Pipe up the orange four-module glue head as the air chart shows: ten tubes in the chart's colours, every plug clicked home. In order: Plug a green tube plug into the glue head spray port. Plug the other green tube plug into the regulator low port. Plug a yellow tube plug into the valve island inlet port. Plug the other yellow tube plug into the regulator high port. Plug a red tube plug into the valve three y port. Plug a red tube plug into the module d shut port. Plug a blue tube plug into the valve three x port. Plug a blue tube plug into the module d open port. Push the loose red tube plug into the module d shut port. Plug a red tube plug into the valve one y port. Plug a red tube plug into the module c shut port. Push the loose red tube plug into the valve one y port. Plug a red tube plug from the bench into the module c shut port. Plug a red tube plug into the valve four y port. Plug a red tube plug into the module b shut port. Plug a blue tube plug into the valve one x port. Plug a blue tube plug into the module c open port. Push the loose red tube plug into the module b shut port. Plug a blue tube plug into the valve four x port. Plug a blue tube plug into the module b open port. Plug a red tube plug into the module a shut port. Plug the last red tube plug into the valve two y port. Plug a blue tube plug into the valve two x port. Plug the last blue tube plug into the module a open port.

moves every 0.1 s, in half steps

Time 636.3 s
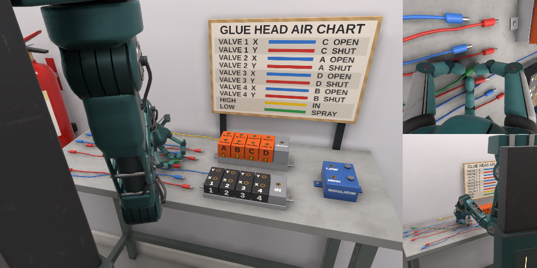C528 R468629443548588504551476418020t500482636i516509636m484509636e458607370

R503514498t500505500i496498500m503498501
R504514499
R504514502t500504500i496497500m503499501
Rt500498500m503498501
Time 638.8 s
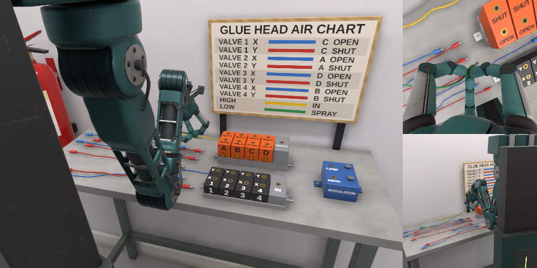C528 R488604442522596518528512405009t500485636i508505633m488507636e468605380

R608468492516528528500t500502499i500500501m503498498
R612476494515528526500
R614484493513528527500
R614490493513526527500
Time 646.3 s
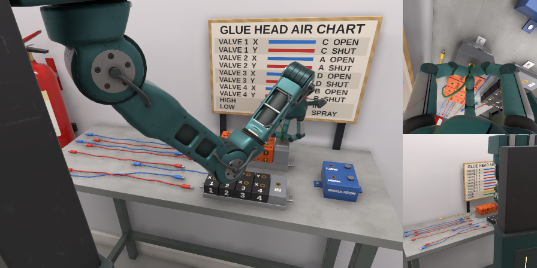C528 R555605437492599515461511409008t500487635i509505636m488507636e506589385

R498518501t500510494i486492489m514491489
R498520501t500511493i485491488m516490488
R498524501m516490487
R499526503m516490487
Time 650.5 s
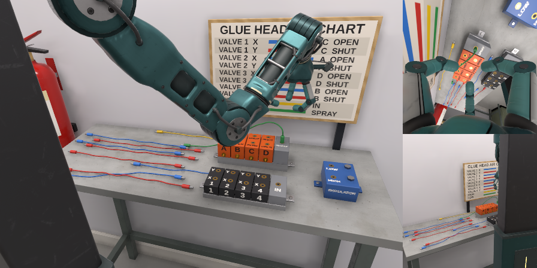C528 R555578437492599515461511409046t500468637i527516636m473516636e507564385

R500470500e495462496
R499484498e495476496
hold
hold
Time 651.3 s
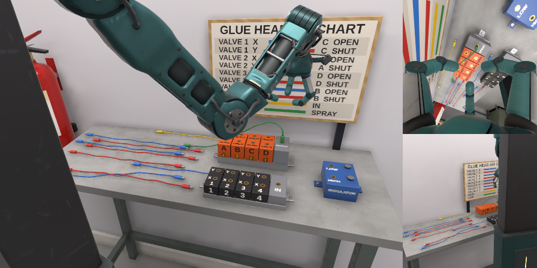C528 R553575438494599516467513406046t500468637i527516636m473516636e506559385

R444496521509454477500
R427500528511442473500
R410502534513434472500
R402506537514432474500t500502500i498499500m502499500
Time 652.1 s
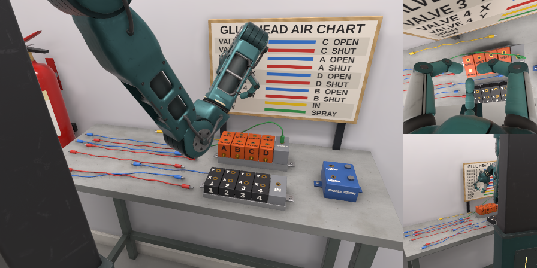C528 R516578453504594534556526421030t500477637i520512636m480512636e487569383

R406540539510442493500t500502500i497498500m502499500
R409550537509444496500
R415562536508448502500t500500499i497499499m503498499
R420570532504450507500t500505496i491495494m509495494
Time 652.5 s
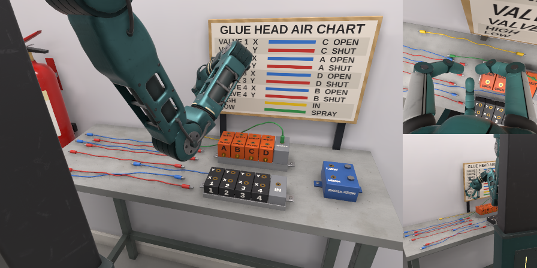C528 R497590461491592539582529451024t500478636i517510636m483510636e481571383

R431580530502454511500t500502499i497498499m503498499
R440588526499460513500t500505498i494496497m506497497
R451596521495466518500t500498502i505503503m495503503
R459596518492470520500t500498502
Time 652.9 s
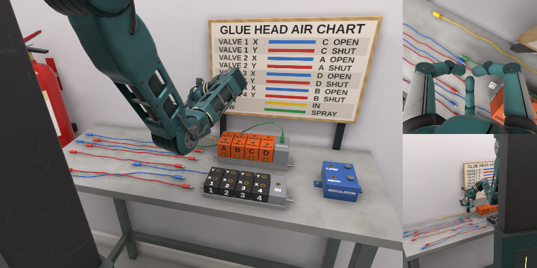C528 R485608466471590532589537474017t500481635i514508634m486508634e480570387

R471586515484480523500m495503503
R479572512477488523500
R489548505478494517500
R494528502481498511500
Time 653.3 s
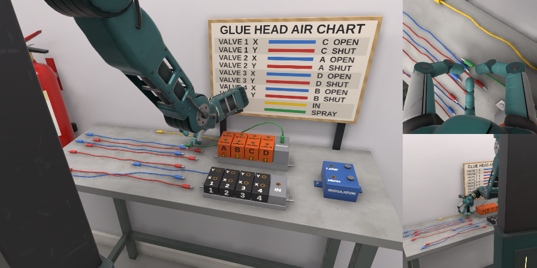C528 R480621467456588517585547476024t500480637i518510636m482510636e486563398

R497512499489500505500
hold
hold
hold
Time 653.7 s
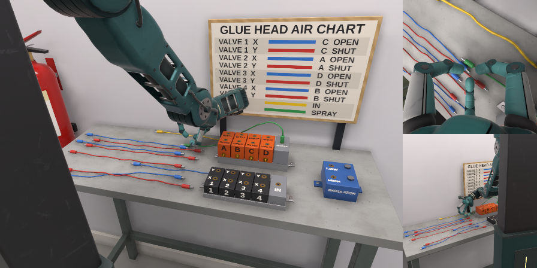C528 R480622467455588514585547474024t500479637i518510636m482510636e487560401

R491514501499494498500t500502500i499499501m501499500
R483528504499490498500t500503499i498499499m503498499
R482532505499492498500t500502500i499499500m501499500
R486526505
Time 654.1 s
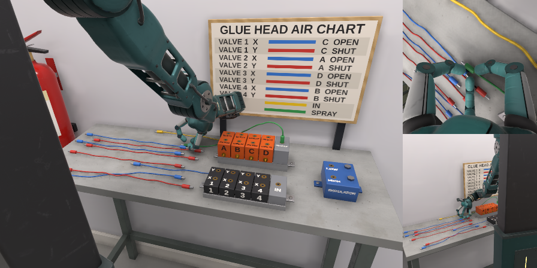C528 R477627468455589511586546478020t500482636i516509636m484509636e488557405

R491520501
R496516501t500502500i498499500m502499500
R496516498t500504500i496498500m503498501
R497516499t500504500
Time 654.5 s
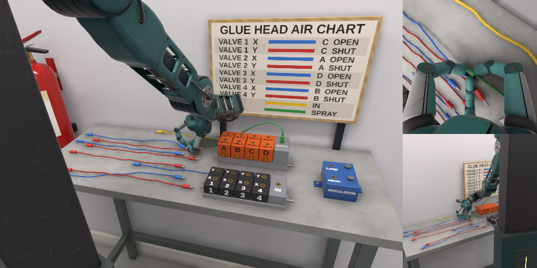C528 R476629468455589511586546479016t500483636i515508636m487507634e488555407

R497516499500500500500t500504500i496498500m502499502
Rt500504500i501501500m500500502
R497516499m498501502
Rt500504500
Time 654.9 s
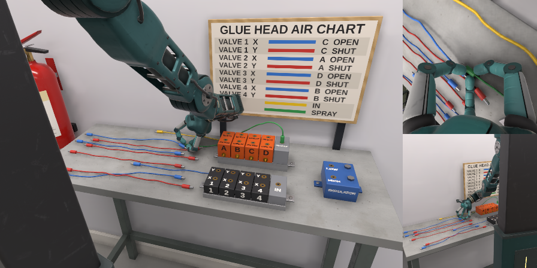C528 R476629468455589511586546479015t500484636i515509636m488507635e489555408

Rt500504500
Rt500502500
Rt500502499i496498498m502499499
Rt500505497i492496495m506497497
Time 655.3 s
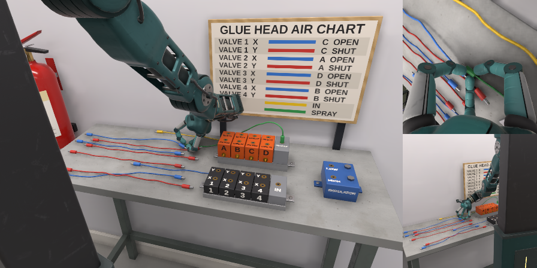C528 R476629468455589511586546479014t500484635i514508636m488507634e489555408

Rt500507496i490494493m509495495
hold
hold
Ri490494494
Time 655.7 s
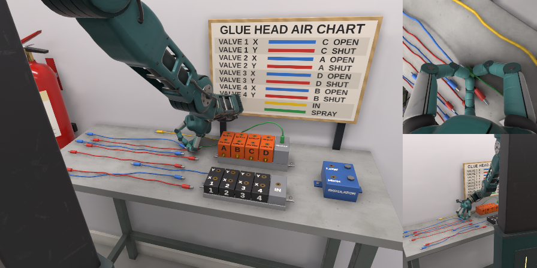C528 R476629468456589511587546479009t500490631i514508635m488507634e489555408

hold
Rt500501501m509495495
hold
Rt500502500
Ri490494493
R499512498
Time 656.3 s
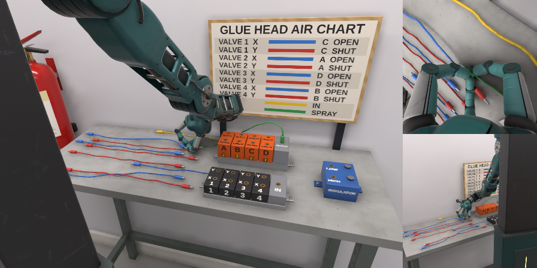C528 R476629468456589512587545479009t500491631i513508636m488507634e488555408

R499502498t500501501
R499490498
R499480498504500499500t500501501i489494493m510494494
R498476497511500495500
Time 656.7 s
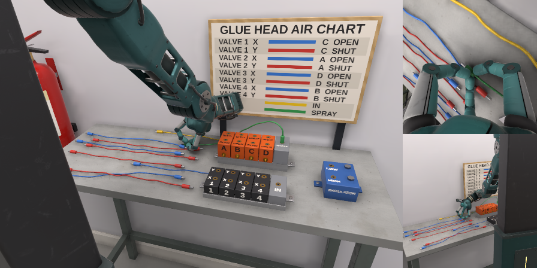C528 R476627468456589512587545479008t500492632i514508636m488507636e487559404

R498478494525500488500
R499480491539500479500t500501500
R507466488547504473500
R517442486549506472500
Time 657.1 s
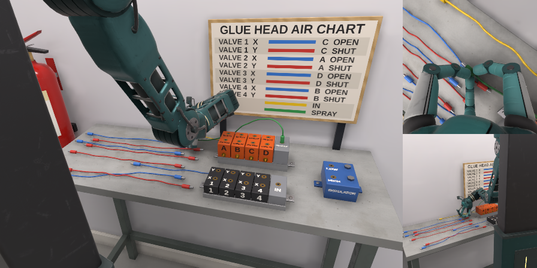C528 R477622467469589534592537488007t500493632i514508637m489506636e478570389

R536422478544512473500
R555416470538516474500
R569426466537512465500
R574442462538506450500
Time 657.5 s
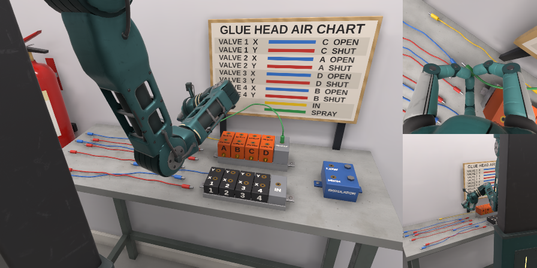C528 R488606462491579561597519489007t500493632i514508637m489506636e472576373

R581454460535500438500
R591460456528498430500
R597468454519498432500
R600474452511500434500
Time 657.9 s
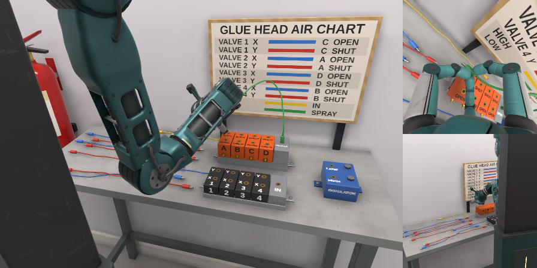C528 R507596454524560576596475490007t500493632i514508637m489506636e466578363

R605480451505500439500
R606486450499498441500
R609492450491496443500
R609496450486496447500
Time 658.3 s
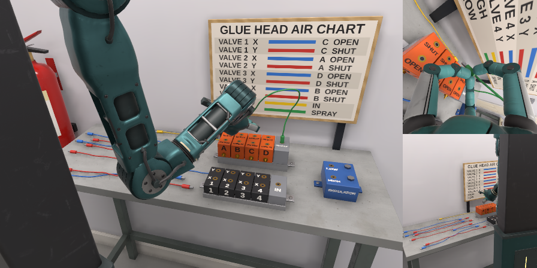C528 R529593443544545577578438492007t500493632i514508637m489506636e466578361

R610500452481494450500i488494492
R610506452478490452500
R610510452474486457500
R609514450469482461500m510494492
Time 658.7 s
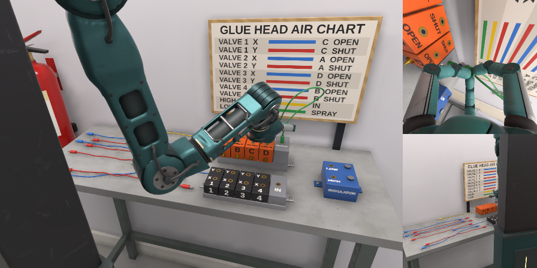C528 R552593433553540575553415508007t500493632i513508637m489507636e474577364

R609518450461476464500
R607526452454470468500
R601532456450462476500
R594538461447456485500
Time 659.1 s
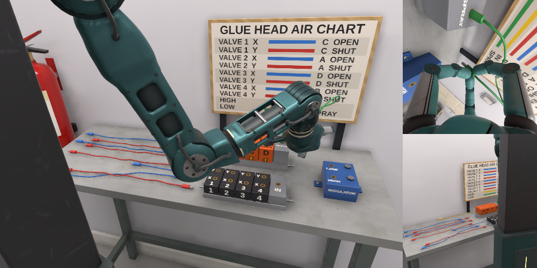C528 R573598423546550573527414543007t500493632i513508637m489506636e491572368

R578544469450456500500
R558546478454460514500
R533538488469474521500
R514526495483490521500
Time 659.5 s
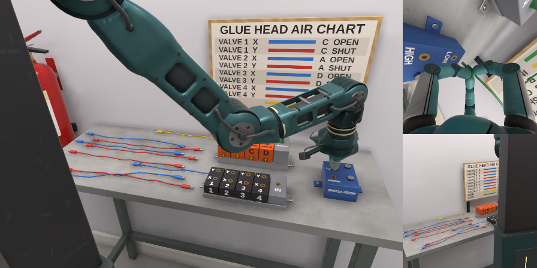C528 R586608418523573564515432572007t500493632i513508637m489506636e512558373

R502516499493500514500
hold
R498500501498502501500
hold
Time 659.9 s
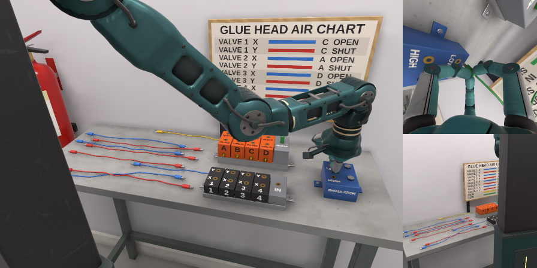C528 R586610417518576562519436574007t500493632i513508637m489506636e516555375

hold
Ri488494491
Ri488494491
Ri488494491
R501502497i488494491
R500506493499496498500t500500501i488494491
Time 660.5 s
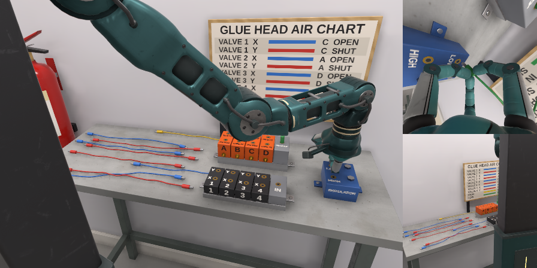C528 R586610417518577562519436574007t500493632i513508637m489506636e516555375

R500510490498496497500i488494491
R504510495i488494491
R506506501i488494491
R506502506i488494491
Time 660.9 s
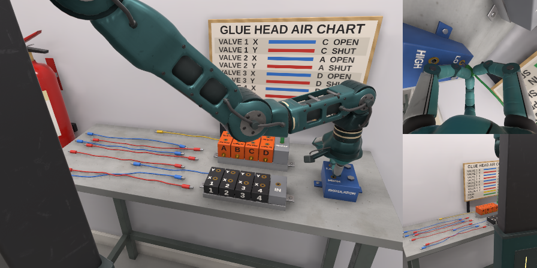C528 R586612416518577561517436575007t500493632i513508637m489506636e516555374

R503504505i488494491
R505504504i488494491
R504504502t500500501i489494492
R502504503
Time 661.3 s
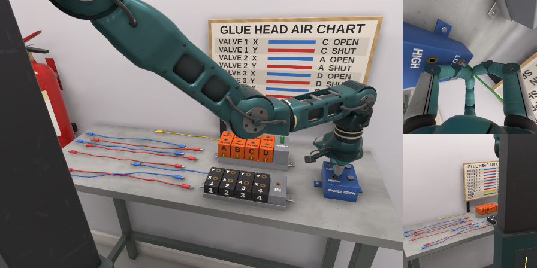C528 R587613417518577561517436575006t500494631i513508637m489506636e517554375

R500504500
R498502497
R496502493
R493502490494500502500
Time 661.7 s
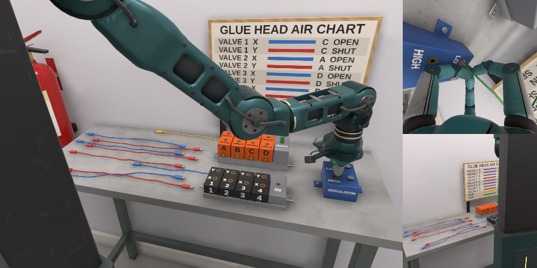C528 R587613417518577561517436575007t500493631i513508637m489506636e517554375

R494502487491500504500
R495504489491500504500m510494493
R496506491489500502500
R496506491488500503500t500501499
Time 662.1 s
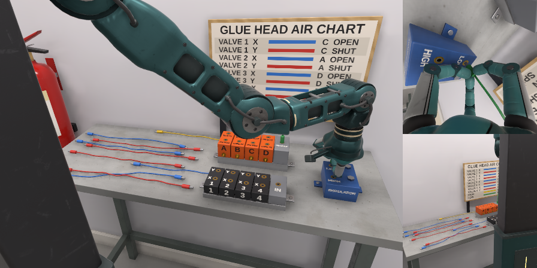C528 R586613415517581556518441579007t500493632i513508637m489506636e517554375

R494506492488500503500
hold
R498506497497500502500
Rt500499501
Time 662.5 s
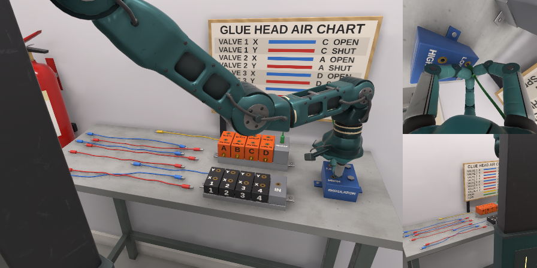C528 R586613414516584552518446582006t500494631i513508637m489506636e517553376

hold
hold
hold
R499504498t500502500i488493492m511494493
